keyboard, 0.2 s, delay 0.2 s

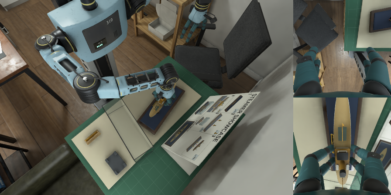R 86 753 362, 0 100 0, 81 -1 -59, 31, tips 18 -23 130, 19 24 131, -19 24 131, -19 -23 131. L 241 604 679, 0 100 0, -72 0 -69, 112, tips 19 66 131, 19 -66 131, -19 -66 131, -19 66 131. Base. Camera 1687, 0 90 44, 100 0 0

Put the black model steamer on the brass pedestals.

R> d1 f7 x15
